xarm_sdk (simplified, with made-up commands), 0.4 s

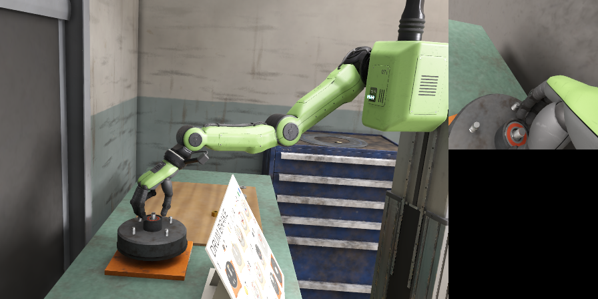R 729 -55 956, 1 -1 -100, 97 24 1, 41, tips 15 19 125, 24 75 125, 6 76 125, -10 43 56. Base. Camera 884 1001 1380, -30 -93 -22, -95 29 6
arm.set_servo_cartesian([729.4, -54.8, 956.1, 179.5, 0.7, 103.6])
arm.set_gripper_position(363)
arm.move_thumb(15.2, 19.2, 124.6)
arm.move_index(23.9, 75.0, 125.4)
arm.move_middle(6.3, 75.6, 125.3)
arm.move_ring(-9.9, 43.4, 55.6)
base.move(0.0, 0.0, 0.0)

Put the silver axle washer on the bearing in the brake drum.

arm.set_servo_cartesian([730.0, -55.2, 959.5, 179.5, 0.6, 103.7])
arm.set_gripper_position(377)
arm.move_thumb(15.3, 17.5, 124.5)
arm.move_index(23.9, 75.5, 125.5)
arm.move_middle(6.3, 74.9, 125.2)
arm.move_ring(-9.8, 41.3, 63.8)
